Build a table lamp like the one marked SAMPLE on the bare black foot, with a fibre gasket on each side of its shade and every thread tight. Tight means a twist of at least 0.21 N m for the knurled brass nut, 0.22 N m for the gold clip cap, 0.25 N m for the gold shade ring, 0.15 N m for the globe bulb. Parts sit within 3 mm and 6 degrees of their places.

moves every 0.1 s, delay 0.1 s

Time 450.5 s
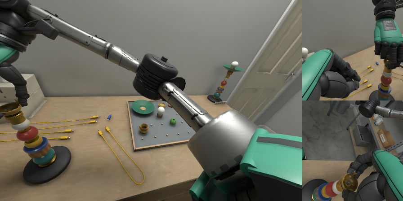C534 R420550301500600500463500407030t516524624i524569625m506568625r490540561l479540555e504525317 L382537280558579520500525403000t514457624i522448626m504448625r488449622l472447609e389554190 E459524

R500502499500515500500
R500503499500524501500r500501497l500501498
R500503500500527500500t503528491i498487497m499486495e525497513
R500503500500527500500t504531489i498486496m499484494l500501498
R500503500500528500500t505534487i497484495m499483493r500501499
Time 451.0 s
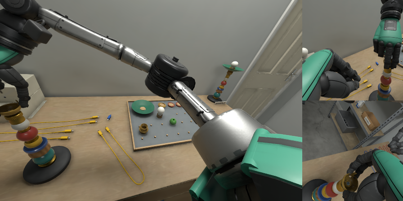C534 R420550301500600500431500428029t514524624i524568625m506568625r490541557l479541552e514524322 L382537280558579520500525403000t514457624i522448626m504448625r488449622l472447609e389554190 E459524

R500503500500528500500m500483493l500501499
R500503500500528499500r499501499e517487504
R500504500500527499500r499501499
R500504499500527500500
R500504499501528500500
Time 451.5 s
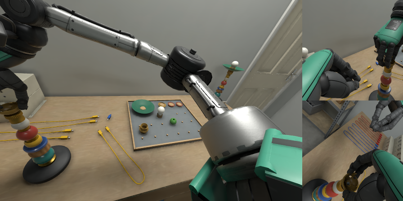C534 R420549301500600499406499466029t514524624i523568625m506568625r490542556l478542551e522519324 L382537279558579520500525403000t514457624i522448626m504448625r488449622l472447609e389554190 E459524

R500504500501528499500
R499504500500528499500
R500504500500528499500e500483494
R500505500500528500500e499480492
R500505500501527499500e495482491
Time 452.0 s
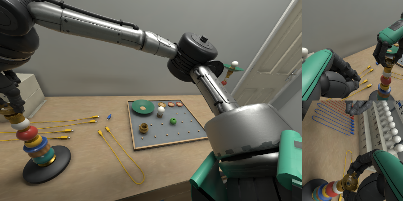C534 R420549301499600499402499521029t514524624i523568625m506568625r490542556l478542551e525509322 L382537280558579520500525403000t514457624i522448626m504448625r488449622l472447609e389554190 E459524

R500505500501527499500e490485490
R500505500500528499500
R500505500500528499500
R500505500500528499500
R500505500501528499500
